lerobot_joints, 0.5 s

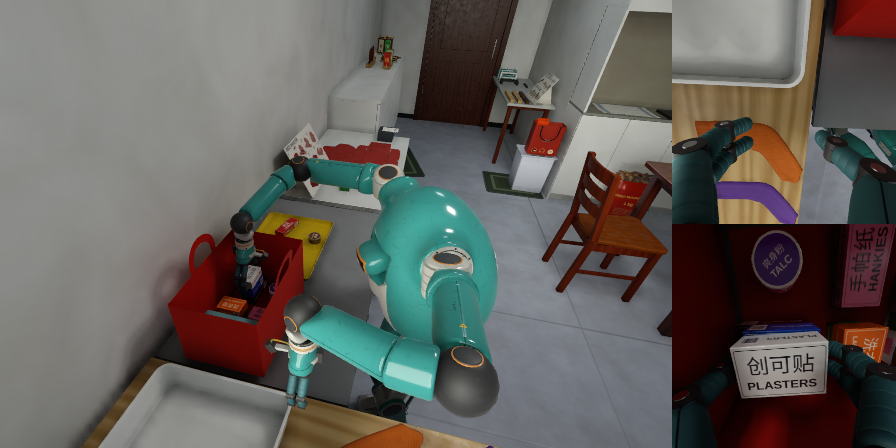R joints 93 54 -87 84 92 -72 -17, 542 -195 98, 1 0 -100, 40 92 0, 92, tips 0 -56 145, 12 52 147, -12 53 147. L joints 104 95 -88 124 -78 78 -65, 385 322 231, 0 0 -100, -40 -92 0, 68, tips 0 43 146, 12 -42 147, -12 -42 147. Torso joints 457. Base. Camera 410 779 986, -15 -81 -57, -99 16 3
{"right_j1.pos": 92.9, "right_j2.pos": 53.8, "right_j3.pos": -87.0, "right_j4.pos": 84.0, "right_j5.pos": 92.1, "right_j6.pos": -72.3, "right_j7.pos": -16.9, "right_grip.pos": 73, "right_thumb_x.pos": 0.0, "right_thumb_y.pos": -56.3, "right_thumb_z.pos": 145.0, "right_index_x.pos": 11.5, "right_index_y.pos": 52.4, "right_index_z.pos": 146.6, "right_middle_x.pos": -11.5, "right_middle_y.pos": 52.7, "right_middle_z.pos": 146.8, "left_j1.pos": 103.8, "left_j2.pos": 95.4, "left_j3.pos": -88.2, "left_j4.pos": 123.7, "left_j5.pos": -78.3, "left_j6.pos": 78.3, "left_j7.pos": -64.7, "left_grip.pos": 54, "left_thumb_x.pos": 0.0, "left_thumb_y.pos": 42.9, "left_thumb_z.pos": 145.6, "left_index_x.pos": 11.5, "left_index_y.pos": -42.0, "left_index_z.pos": 146.6, "left_middle_x.pos": -11.5, "left_middle_y.pos": -41.9, "left_middle_z.pos": 146.5, "t1.pos": 457.5, "forward.pos": 0.0, "left.pos": 0.0, "turn_left.pos": 0.0}

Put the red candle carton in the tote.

{"right_j1.pos": 94.8, "right_j2.pos": 54.8, "right_j3.pos": -86.0, "right_j4.pos": 85.0, "right_j5.pos": 93.2, "right_j6.pos": -74.8, "right_j7.pos": -16.9, "right_grip.pos": 72, "right_thumb_x.pos": 0.0, "right_thumb_y.pos": -54.6, "right_thumb_z.pos": 146.0, "right_index_x.pos": 11.5, "right_index_y.pos": 53.4, "right_index_z.pos": 146.6, "right_middle_x.pos": -11.5, "right_middle_y.pos": 53.9, "right_middle_z.pos": 146.7, "left_j1.pos": 103.7, "left_j2.pos": 95.4, "left_j3.pos": -88.3, "left_j4.pos": 123.7, "left_j5.pos": -78.3, "left_j6.pos": 78.3, "left_j7.pos": -64.7, "left_grip.pos": 54, "left_thumb_x.pos": 0.0, "left_thumb_y.pos": 43.4, "left_thumb_z.pos": 145.2, "left_index_x.pos": 11.5, "left_index_y.pos": -41.9, "left_index_z.pos": 146.6, "left_middle_x.pos": -11.5, "left_middle_y.pos": -41.9, "left_middle_z.pos": 146.5, "t1.pos": 457.5, "forward.pos": -0.1, "left.pos": -0.1, "turn_left.pos": 0.0}
